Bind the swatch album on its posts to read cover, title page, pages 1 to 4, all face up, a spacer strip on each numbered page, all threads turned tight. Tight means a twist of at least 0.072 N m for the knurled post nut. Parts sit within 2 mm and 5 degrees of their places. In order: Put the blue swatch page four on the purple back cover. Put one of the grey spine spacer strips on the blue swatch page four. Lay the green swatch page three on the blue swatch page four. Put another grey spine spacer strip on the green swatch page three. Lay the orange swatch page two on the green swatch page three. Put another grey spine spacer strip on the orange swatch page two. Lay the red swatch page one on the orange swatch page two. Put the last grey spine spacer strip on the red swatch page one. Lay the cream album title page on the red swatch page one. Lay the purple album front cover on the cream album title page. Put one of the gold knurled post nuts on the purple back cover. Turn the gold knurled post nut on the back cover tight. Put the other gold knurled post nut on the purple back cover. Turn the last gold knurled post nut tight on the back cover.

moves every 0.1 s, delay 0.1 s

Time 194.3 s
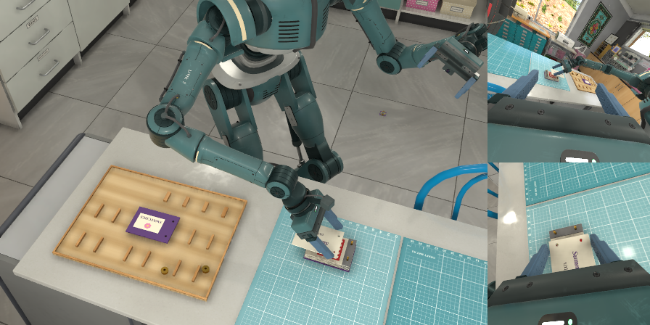C547 R558765437563574477466500406079e455712479 L623708519435507424427468560110e619753603

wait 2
R505501499500500501500
R512501498
R518502497499499501500
R519502496498499500500
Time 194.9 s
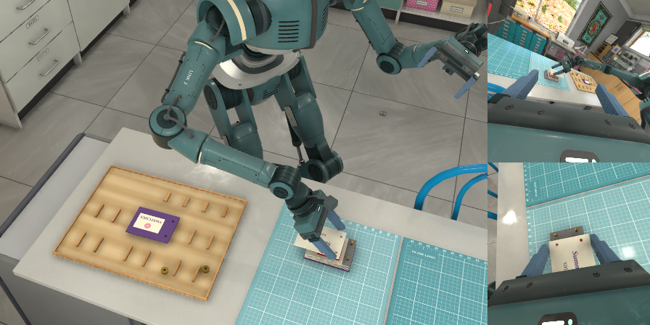C547 R561765436563574477467499406079e459713477 L623708519435507424427468560110e619753603

R514502497
R508501498
R503502499
R500504500
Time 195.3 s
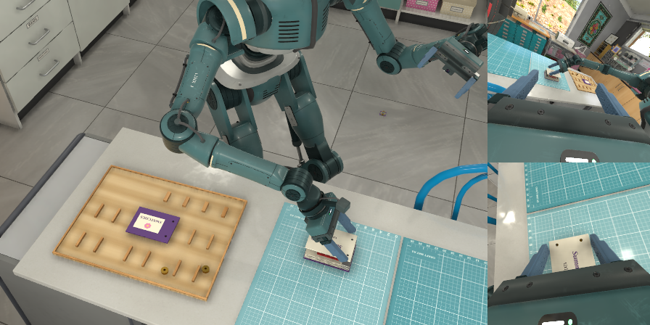C547 R566766435563574476467498406079e463714477 L623708519435507424427468560110e619753603

R500506501
R500507500
R500506500
R500504500
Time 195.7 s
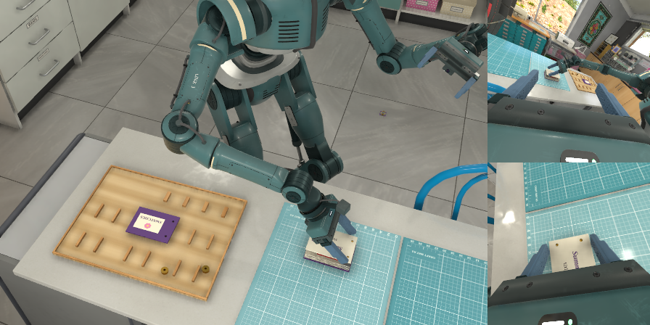C547 R566768435563574476467498406079e463715477 L623708519435507424427468560110e619753603

R500502501
hold
hold
hold
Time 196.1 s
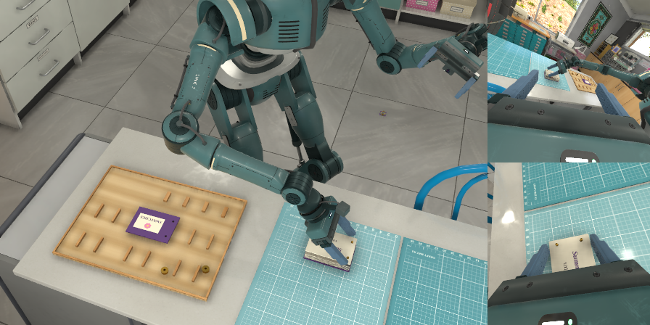C547 R566769435563574476467498406079e463715477 L623708519435507424427468560110e619753603

R500501500
R500503500
R500503500
R500503500500500500512
hold
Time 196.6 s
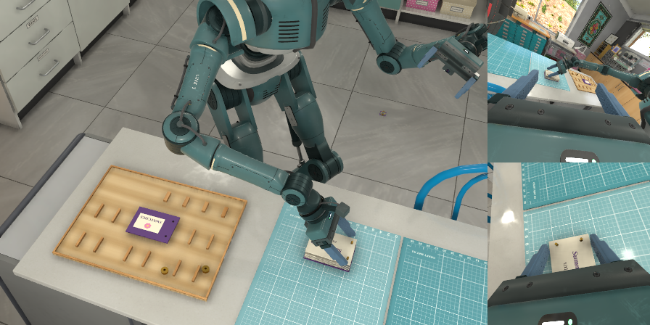C547 R566771435563574476467498406081e463716477 L623708519435507424427468560110e619753603

hold
hold
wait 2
R498494500
R494487501500500500507
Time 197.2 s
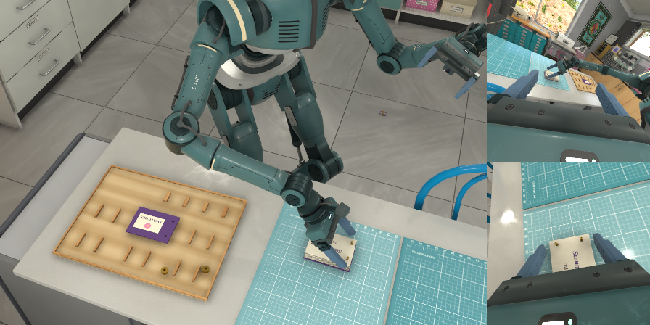C547 R566771435563574477467498406091e463716477 L623708519435507424427468560110e619753603

R485479504
R475477506
R462485507499499499500
R452497508499499498500
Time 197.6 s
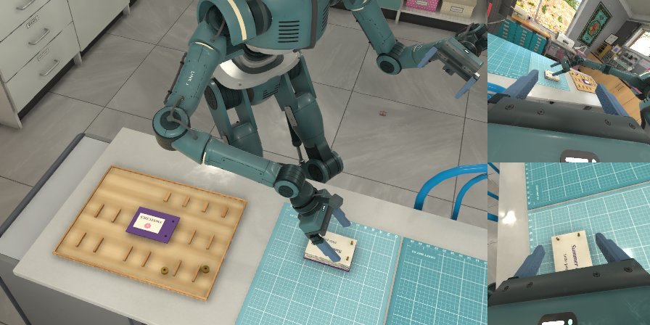C547 R560763436563574476467498406098e456712478 L623708519435507424427468560110e619753603

R447503508500499497500
R447503508500500497500
R447503508499500498500
R447503509499499498500
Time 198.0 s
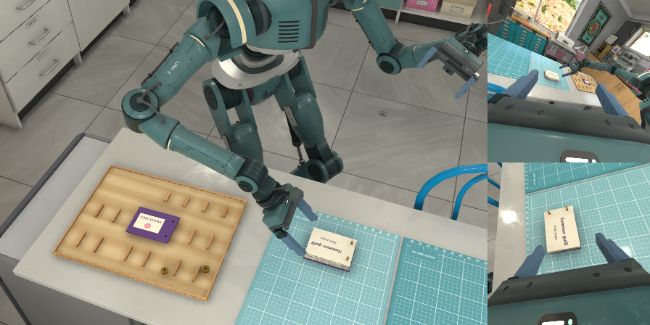C547 R536763440566571476468498405098e434702489 L623708519435507424427468560110e619753603

R447503509500499498500
R449502508500499497500
R449502508
R449502508499499498500
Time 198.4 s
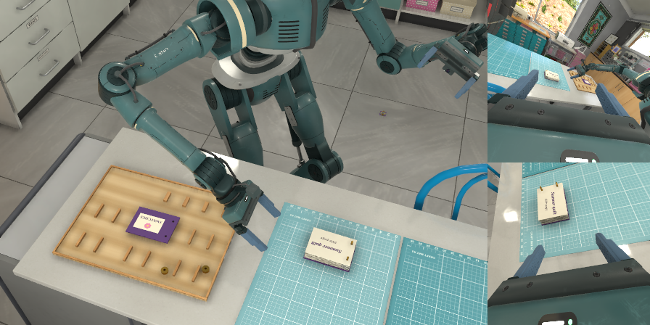C547 R516764443568569476468499405098e425693497 L623708519435507424427468560110e619753603

R450502509499499497500e484480523
R449502508499499497500e485486524
R448501508499499497500e485491526
R448502508499499497500e488493523
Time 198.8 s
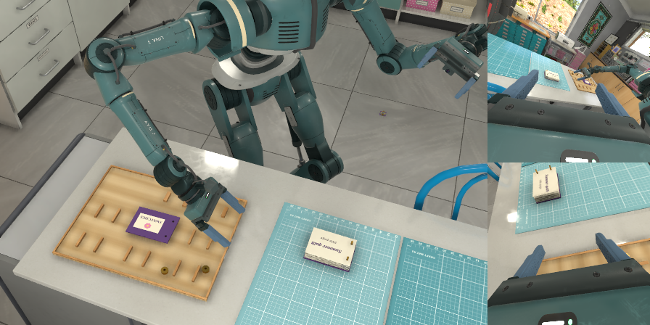C547 R494766446570567476468499405098e418684507 L623708519435507424427468560110e619753602

R448503509500499497500
R448503509500500498500
R448505509499500498500
R451507508499499498500
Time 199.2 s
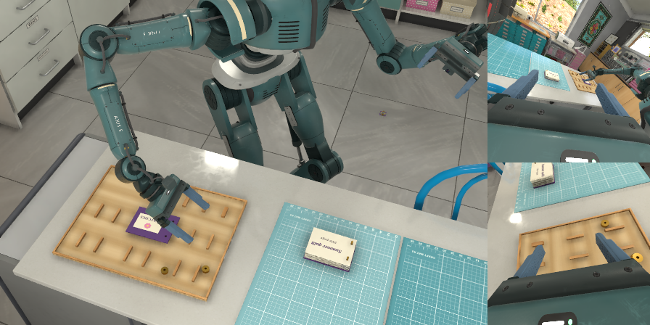C547 R472767449573564476469499405098e413681516 L623708519435507424427468560110e619753603

R459508506500499498500
R469507505500500499500
R482505503
R491503501500500500500
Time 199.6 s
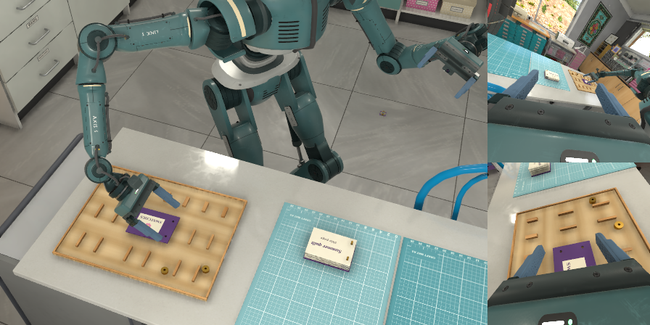C547 R453770452575562475469499405098e412682519 L623708519435507424427468560110e619753603

R497502500
hold
hold
R503503500500500500492
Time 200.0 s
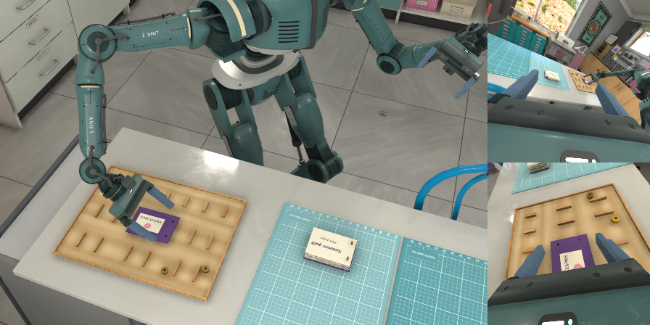C547 R451771452575562476469500405098e412683518 L623708519435507424427468560110e619753603

R505506500
R504509500500499500500
R503510500
R501508500
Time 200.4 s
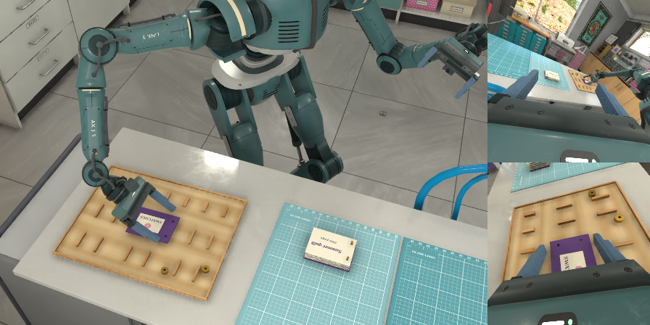C547 R453774452575562476470499405090e413684517 L623708519435507424427468560110e619753603

R501505500
hold
hold
R499500500500500500486
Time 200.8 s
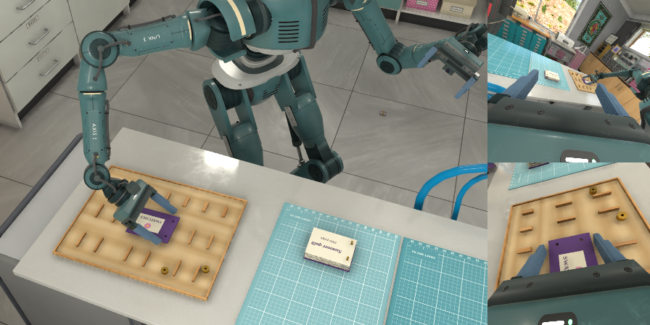C547 R453775452575562476470499405090e413685515 L623708519435507424427468560110e619753603

hold
hold
hold
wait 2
R500493500
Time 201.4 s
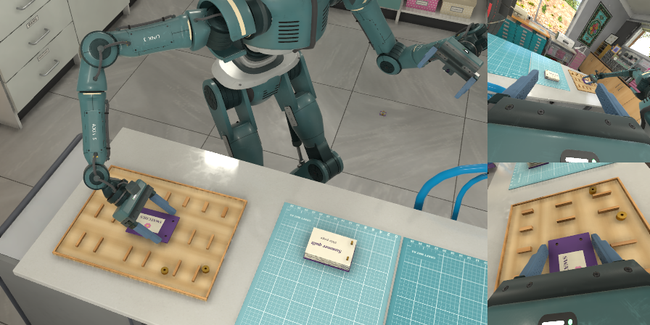C547 R453775452575562476470499405083e413685515 L623708519435507424427468560110e619753603

R502486500
R509476499
R519472497
R535480495
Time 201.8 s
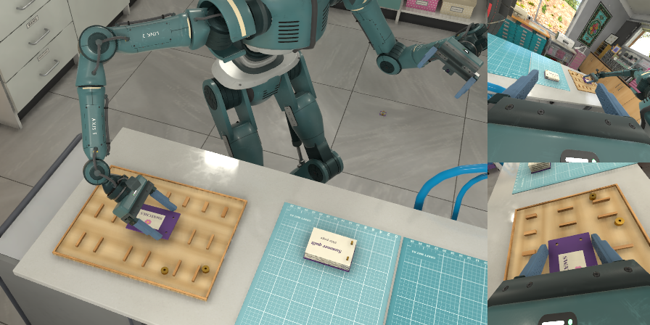C547 R455770452575562476470499405083e412682518 L623708519435507424427468560110e619753603

R548492493
R554499491500501499500
R555500491
R556500491
